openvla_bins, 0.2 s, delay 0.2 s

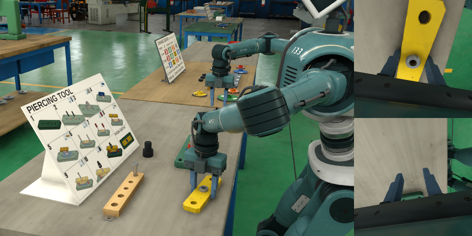R 170 -60 1529, -2 94 34, 97 10 -21, 40. L 77 210 1073, -3 94 34, 90 17 -40, 50. Base. Camera 574, 3 -94 -34

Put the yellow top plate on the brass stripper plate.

128 128 128 128 128 128 94 128 125 127 128 128 128 92 128 128 128
